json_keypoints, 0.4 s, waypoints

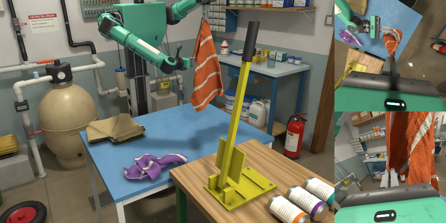R 640 58 1230, -30 95 -4, 95 30 0, 4. L 721 82 1456, -3 0 -100, -25 97 1, 3. Base. Camera 1905 -784 1586, -81 42 -41, 48 88 -5
{"right": {"points": [675.7, -56.2, 1234.2, 628.0, 54.5, 1229.9, 651.2, 61.8, 1229.9]}, "left": {"points": [724.6, 82.1, 1576.0, 717.6, 92.8, 1456.1, 723.5, 70.7, 1456.0]}, "base": [0.0, 0.0, 0.000]}

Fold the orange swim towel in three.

{"right": {"points": [673.6, -57.5, 1235.0, 626.8, 53.7, 1230.4, 652.3, 61.3, 1230.4]}, "left": {"points": [724.5, 83.8, 1575.6, 717.8, 93.1, 1455.8, 723.1, 73.8, 1455.6]}, "base": [0.1, 0.0, 0.000]}
